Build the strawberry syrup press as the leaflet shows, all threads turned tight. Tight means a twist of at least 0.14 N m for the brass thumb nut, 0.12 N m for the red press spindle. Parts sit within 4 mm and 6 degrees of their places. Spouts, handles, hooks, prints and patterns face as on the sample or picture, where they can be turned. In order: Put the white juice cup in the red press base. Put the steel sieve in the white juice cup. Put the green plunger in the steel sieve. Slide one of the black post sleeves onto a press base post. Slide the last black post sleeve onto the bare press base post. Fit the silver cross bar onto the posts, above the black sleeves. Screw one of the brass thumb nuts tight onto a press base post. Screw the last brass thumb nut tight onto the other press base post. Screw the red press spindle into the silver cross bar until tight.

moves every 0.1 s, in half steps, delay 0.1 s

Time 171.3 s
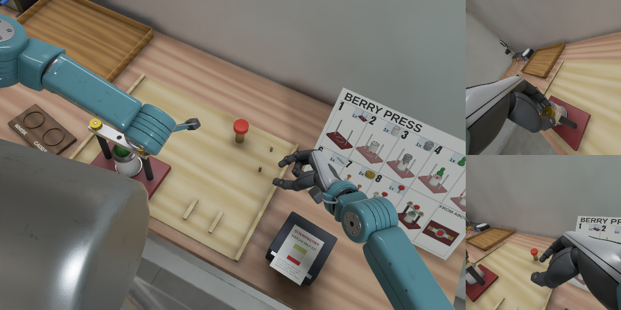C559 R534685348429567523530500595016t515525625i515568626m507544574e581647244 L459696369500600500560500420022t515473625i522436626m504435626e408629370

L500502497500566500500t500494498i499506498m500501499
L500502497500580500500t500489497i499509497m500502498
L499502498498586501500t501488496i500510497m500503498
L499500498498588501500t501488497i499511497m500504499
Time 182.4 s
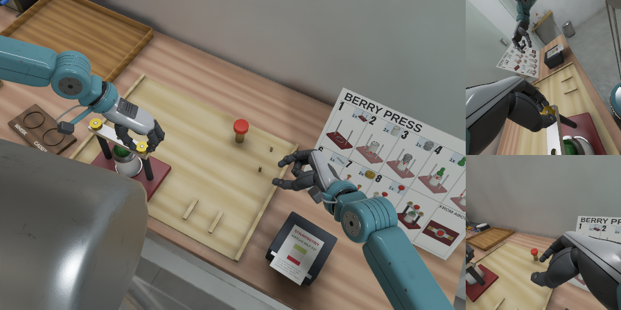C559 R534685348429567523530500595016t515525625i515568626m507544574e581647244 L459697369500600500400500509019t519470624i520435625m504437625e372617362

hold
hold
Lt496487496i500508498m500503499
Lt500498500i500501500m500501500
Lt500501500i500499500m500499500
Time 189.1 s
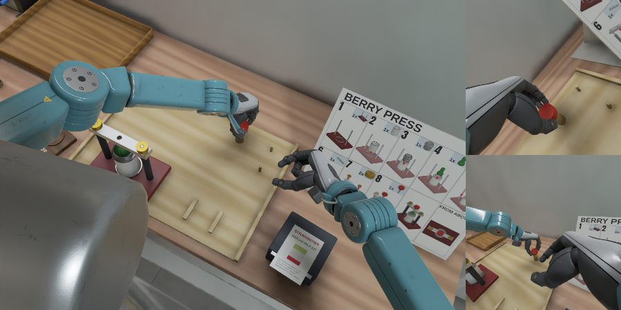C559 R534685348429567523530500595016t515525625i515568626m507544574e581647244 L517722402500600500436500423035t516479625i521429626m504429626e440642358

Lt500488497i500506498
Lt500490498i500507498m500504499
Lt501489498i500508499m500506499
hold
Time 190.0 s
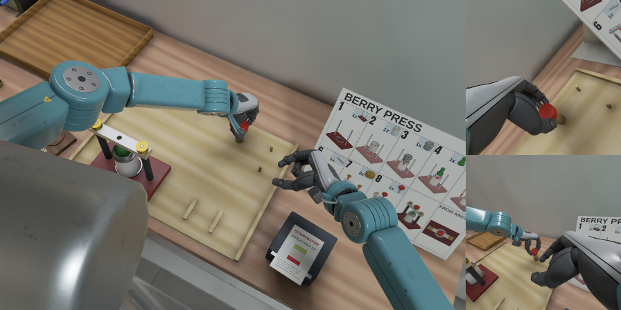C559 R534685348429567523530500595016t515525625i515568626m507544574e581647244 L517722402500600500436500423033t515478624i522430626m504430626e440642358

L500444500
L496436498500498500500
L481438495500486500500
L465446487500474500500
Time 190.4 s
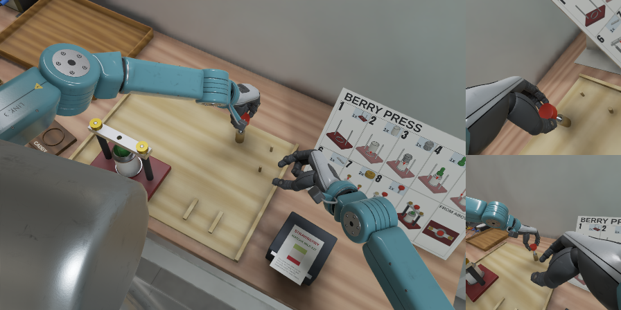C559 R534685348429566523530500595016t515525625i515568626m507544574e581647244 L516711402500600500437500423033t516478624i522430626m504430626e437635362

L454452483500466500500
L451452483500464500500
L450452481498462501500e465462514
L450452481498462501500e473462511
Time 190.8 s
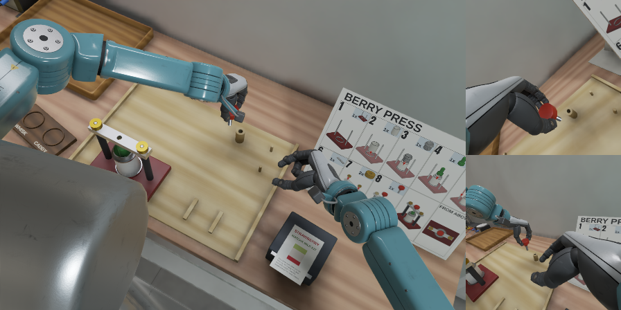C559 R534685348429566523530500595016t515525625i515568626m507544574e581647244 L508701399500600500455501411033t516478624i522430626m504430626e428628367

L448454482498462501500
L448454482498462501500
L447454481498462501500
L448452479498462501500
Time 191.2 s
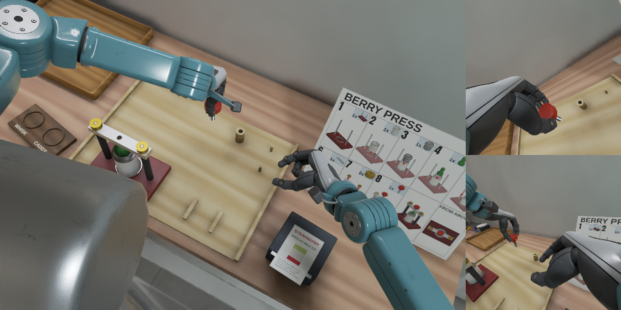C559 R534685348429567523530500595016t515525625i515568626m507544574e581647244 L497691395501600500481500402033t516478624i522430626m504430626e421621369

L446456479500462503500
L441460480500462503500
L430470476498462501500e467476503
L419478472498462501500
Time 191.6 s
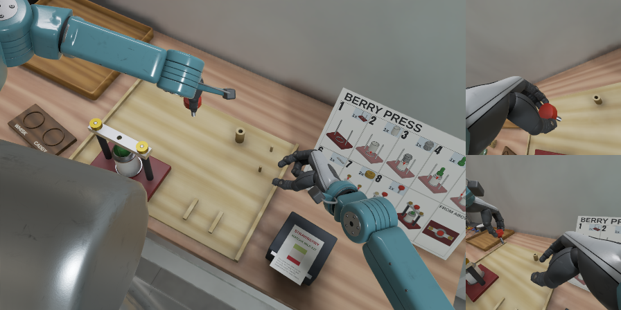C559 R534685348429566523530500595016t515525625i515568626m507544574e581647244 L485681391500600501508501400033t516478624i522430626m504430626e416616370

L408492468498464501500
L404504466498466501500
L404512466498470501500
L410516466497474502500
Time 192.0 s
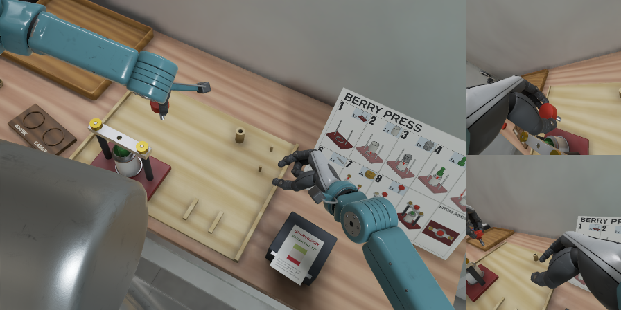C559 R534685348429566523530500595016t515525625i515568626m507544574e581647244 L465679384501600501536500407033t516478624i522430626m504430626e401615370

L421516470497478502500
L436514477498482501500e459504494
L454510483500486503500
L467506487500490503500
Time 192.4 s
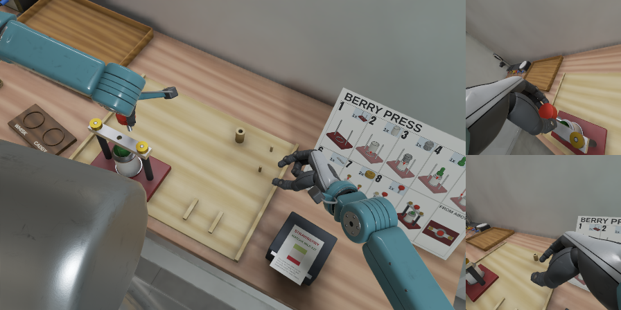C559 R534685348429566523530500595016t515525625i515568626m507544574e581647244 L450681379501600500549500413033t516478624i522430626m504430626e393616370

L481504492498494501500
L490502497
hold
L500500500
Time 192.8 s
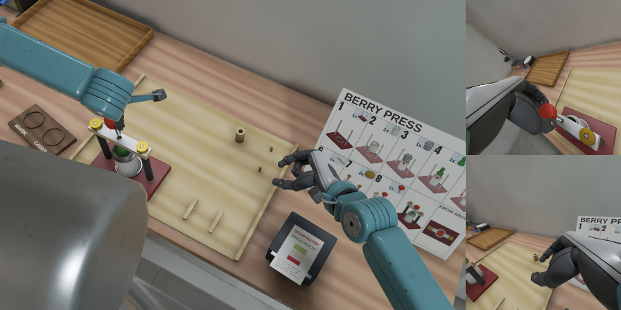C559 R534685348429567523530500595016t515525625i515568626m507544574e581647244 L445682377500600500553500415033t516478624i522430626m504430626e390617369

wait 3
L499502498i499508498m501505498
L500506497
L500508497
L502510499
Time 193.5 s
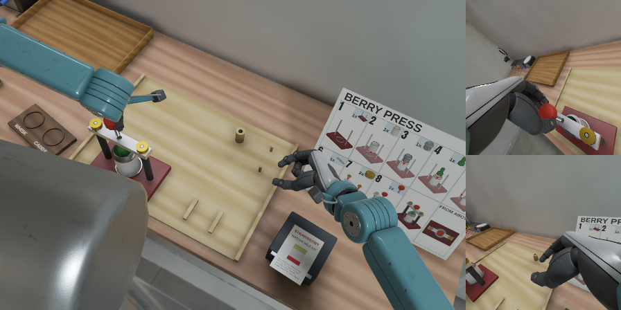C559 R534685348429567523530500595016t515525625i515568626m507544574e581647244 L445683377500600500553500415033t516478625i521430626m504430625e390617369

L502510499
L502510499
L500510500
L500510500
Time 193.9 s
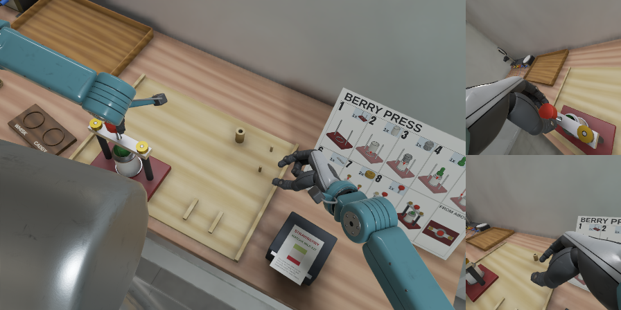C559 R534685348429567523530500595016t515525625i515568626m507544574e581647244 L446685376500600500553500415033t516478625i521431626m504430625e391618369

L500510500
L500510500
L500510500
L500510500
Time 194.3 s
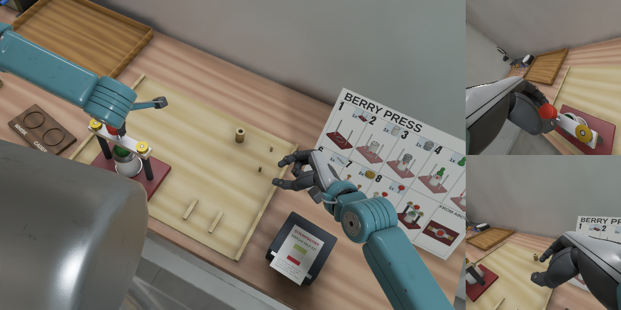C559 R534685348429567523530500595016t515525625i515568626m507544574e581647244 L446687377500600500553500415033t516478625i521431626m504430625e391620369

L500510500
L500510500
L500510500
L500508500
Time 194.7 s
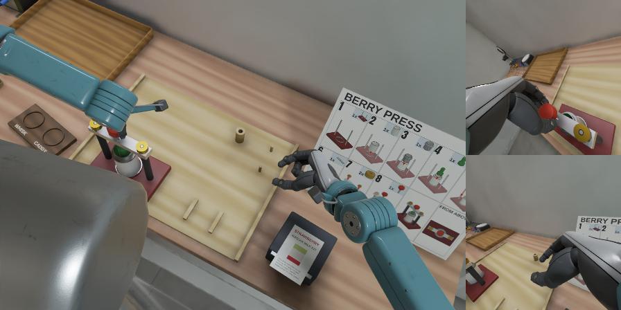C559 R534685348429567523530500595016t515525625i515568626m507544574e581647244 L446689377500600500553500415033t516478625i521431626m504430625e391621369

L500506500
hold
hold
L500500500
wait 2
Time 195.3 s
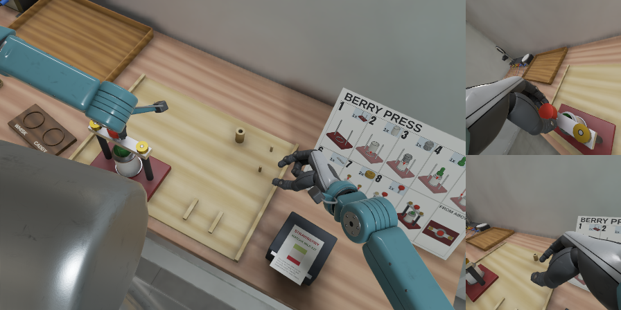C559 R534685348429567523530500595016t515525625i515568626m507544574e581647244 L446690377500600500553500415033t516478625i521431626m504430625e391621369

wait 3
L502500499500522500500
L502500499500546500500t502487498
L500502497500568500500
L500502497500582500500e429486477
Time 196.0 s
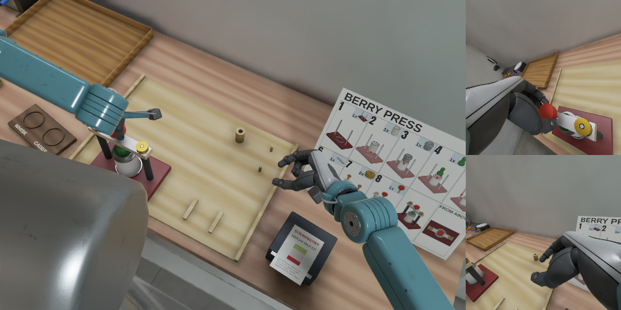C559 R534685348429567523530500595016t515525625i515568626m507544574e581647245 L446690377500600500533500406033t516478625i521430626m504430625e388621368

L500502497500590500500
L500502497499590498500
L500502497499590498500e416492454
L499502498500592500500
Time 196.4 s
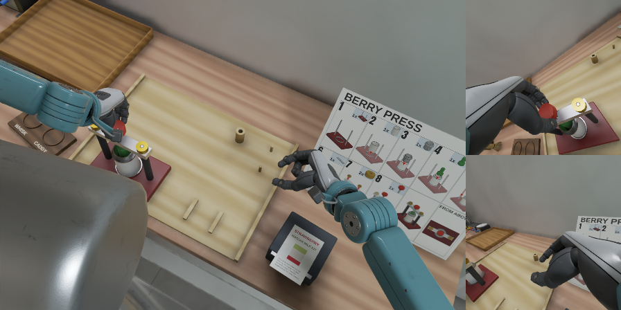C559 R534685348429567523530500595016t515525625i515568626m507544574e581647244 L446690376500600499470499404033t516478625i521430626m504430625e371618362

L499502498500592500500
L498502497499590498500
L499502498499580498500e476484483
L499502498499572498500
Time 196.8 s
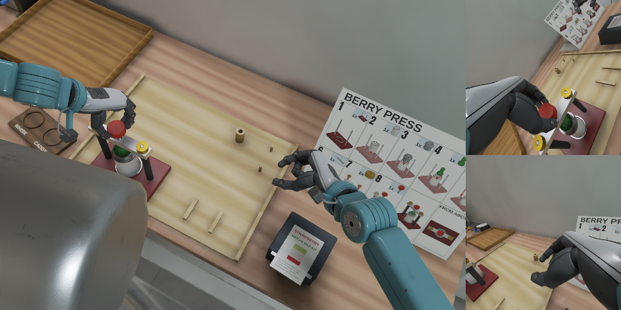C559 R534685348429566523530500595016t515525625i515568626m507544574e581647244 L445690376500600499415499447033t516478625i521430626m504430625e358615353

L499502498500566500500
L500502500500562500500t500488497e508494507
L498502501500562500500e511512507
L498502501500566500500e514522512
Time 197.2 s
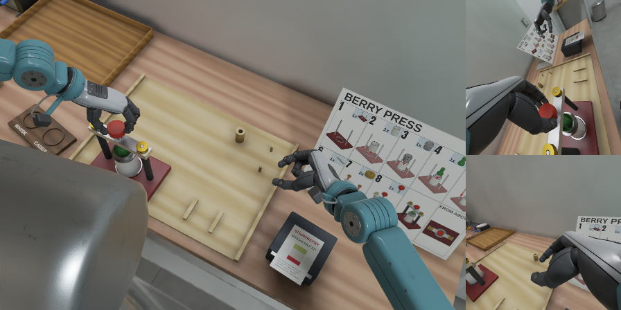C559 R534685348429567523530500595016t515525625i515568626m507544574e581647244 L445690376500600499401500485033t517478625i521430626m504430625e358613353

L498502501501576502500
L500502500500586500500
L498502501500592500500
L498500501500594500500
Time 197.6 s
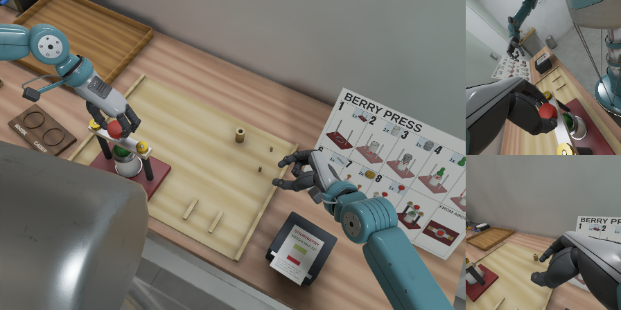C559 R534685348429567523530500595016t515525625i515568626m507544574e581648244 L445690376500600500408500540033t517478624i521430626m504430625e363617357

L498500501500594500500
L498502501500594500500e577506536
L500502500500592500500
L501500502501592502500
